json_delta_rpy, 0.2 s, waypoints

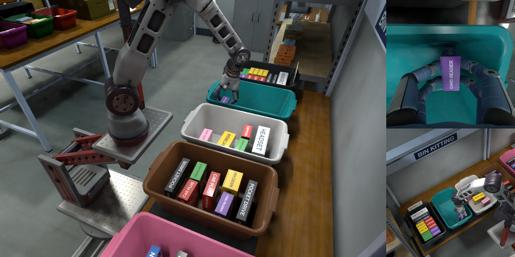R 584 331 98, -17 -1 -99, -99 1 17, 32, tips 18 -23 146, 18 24 147, -18 24 146, -18 -24 146. Base. Camera 836 -613 731, -31 70 -64, 92 40 0

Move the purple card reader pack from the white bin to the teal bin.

{"arm": {"position": {"x": 0.0, "y": -0.2, "z": -0.4}, "grip": 0.28, "thumb": {"thumb_x": 0.0, "thumb_y": -0.8, "thumb_z": 0.0}, "index": {"index_x": 0.0, "index_y": 2.2, "index_z": 0.1}, "middle": {"middle_x": 0.0, "middle_y": 2.1, "middle_z": 0.1}, "ring": {"ring_x": 0.0, "ring_y": -1.9, "ring_z": 0.1}}, "base": {"forward": 0.0, "left": -0.2, "turn_left": 0.0}}
